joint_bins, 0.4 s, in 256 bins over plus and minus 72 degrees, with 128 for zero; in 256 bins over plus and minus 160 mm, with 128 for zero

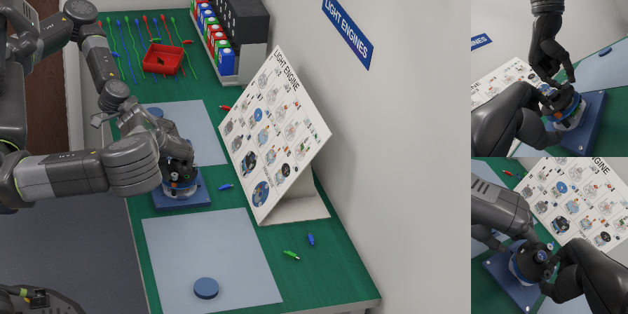R joints 130 32 -116 125 64 -59 85, 462 -56 85, 2 1 -100, 95 30 3, 11, tips 14 28 124, 15 66 125, 7 43 69, -10 41 63, -21 39 57. L joints 101 50 -109 131 5 -33 84, 463 24 61, 36 -40 -84, -56 62 -54, 28, tips 15 -17 125, 15 -76 126, 6 -44 75, -10 -40 66, -21 -39 60. Torso joints 179. Base. Camera 163 -1469 1246, 24 76 -60, 97 -25 8

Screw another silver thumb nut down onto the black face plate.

127 132 128 127 131 136 111 29 128 128 128 128 128 128 128 128 130 128 128 130 128 128 129 128 128 128 128 128 128 128 68 128 128 128 128 128 128 128 128 128 128 128 128 128 128 128 128 128 128 128
